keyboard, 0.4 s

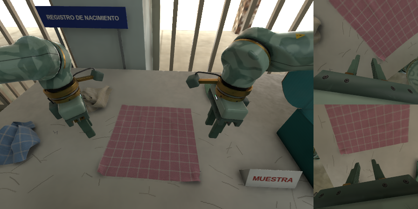R 153 321 260, -8 100 0, 4 0 100, 35. L -196 335 269, 12 99 -2, 52 -8 -85, 35. Base. Head 3 42. Camera 425, 0 67 74, 100 0 0

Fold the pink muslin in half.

R> a16 f22 w15 l2 L> d20 f17 w17 i1 e13 j3
